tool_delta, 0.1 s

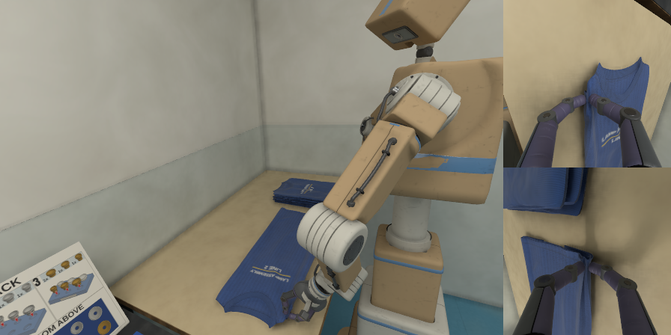R 334 666 1163, -50 82 27, 74 57 -35, 3, tips 0 -10 145, 0 9 145. L 55 664 596, -50 82 27, -74 -57 35, 3, tips 0 11 145, 0 -9 145. Base. Camera 692, -3 31 95, 100 9 0

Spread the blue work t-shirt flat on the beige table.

R500500500500500500544t500477501i500525502 L500500500500500500546t500524501i500474502 B500500500
